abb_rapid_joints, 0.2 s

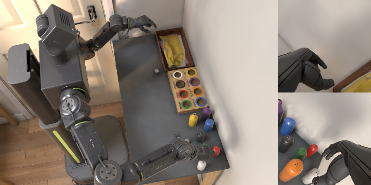R joints 108 80 -122 98 69 -38 34, 541 -445 118, 8 0 -100, 100 -6 8, 52, tips 13 7 105, 20 72 105, 5 71 105, -8 34 56, -18 33 50. L joints 4 23 8 137 19 -66 11, 507 266 197, 62 -2 -79, -79 3 -62, 17, tips 12 -19 105, 13 -61 106, 5 -36 62, -8 -34 55, -18 -33 50. Torso joints 689. Base. Camera 257 -789 1311, 7 52 -85, 97 -23 -6
T_ROB_R: MoveAbsJ [108.2,79.6,-122.0,98.1,69.0,-38.2,34.1], vmax, fine, tool0;
T_ROB_R: g_MoveTo 52.1;
T_ROB_R: Set_thumb [12.7,6.8,104.8];
T_ROB_R: Set_index [20.0,71.6,105.3];
T_ROB_R: Set_middle [5.3,71.4,105.3];
T_ROB_R: Set_ring [-8.4,33.6,56.0];
T_ROB_R: Set_little [-17.6,33.1,50.0];
T_ROB_L: MoveAbsJ [4.2,22.7,8.2,137.2,18.7,-66.0,10.6], vmax, fine, tool0;
T_ROB_L: g_MoveTo 17.3;
T_ROB_L: Set_thumb [12.3,-18.6,104.9];
T_ROB_L: Set_index [12.6,-60.6,105.6];
T_ROB_L: Set_middle [5.5,-36.3,62.4];
T_ROB_L: Set_ring [-8.4,-34.0,55.3];
T_ROB_L: Set_little [-18.1,-32.8,49.5];
Set_torso [688.9];
Set_base [0.0,0.0,0.0];

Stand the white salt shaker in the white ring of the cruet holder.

T_ROB_R: MoveAbsJ [105.6,77.3,-122.6,92.2,73.3,-35.1,29.4], vmax, fine, tool0;
T_ROB_R: g_MoveTo 52.2;
T_ROB_R: Set_thumb [12.8,6.5,104.8];
T_ROB_R: Set_index [20.0,71.8,105.3];
T_ROB_R: Set_middle [5.2,71.8,105.2];
T_ROB_R: Set_ring [-8.5,33.6,55.4];
T_ROB_R: Set_little [-18.1,33.1,50.1];
T_ROB_L: MoveAbsJ [4.2,22.7,8.2,137.3,18.8,-66.0,10.6], vmax, fine, tool0;
T_ROB_L: g_MoveTo 17.4;
T_ROB_L: Set_thumb [12.5,-19.0,105.0];
T_ROB_L: Set_index [12.3,-61.6,106.1];
T_ROB_L: Set_middle [5.4,-36.3,61.8];
T_ROB_L: Set_ring [-8.4,-34.0,54.7];
T_ROB_L: Set_little [-17.7,-32.9,48.9];
Set_base [0.2,-0.1,0.0];
